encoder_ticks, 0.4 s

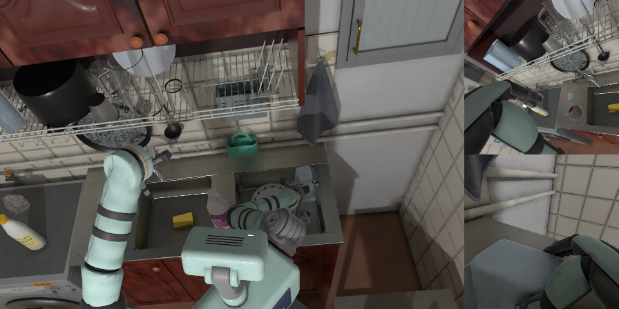R joints 52 2 135 84 28 -14 -23, 240 -632 896, 47 -45 -76, -63 -78 7, 62, tips 13 5 104, 18 79 106, 3 79 105. L joints 164 37 -94 58 -103 132 -172, 281 -9 1706, 0 0 -100, -100 0 0, 81, tips 13 10 103, 18 -89 104, 3 -89 105. Torso joints 460. Camera -302 108 2485, 47 -33 -82, -72 -68 -14
2638,2066,3589,3002,2372,1886,1787,62,13,5,104,18,79,106,3,79,105,3912,2470,976,2704,878,3553,86,81,13,10,103,18,-89,104,3,-89,105,460

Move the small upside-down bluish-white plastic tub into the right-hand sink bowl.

2549,2050,3522,2886,2407,1979,1791,47,15,28,102,19,70,107,3,68,104,3915,2466,976,2700,878,3555,85,81,13,10,103,18,-89,104,3,-89,105,459
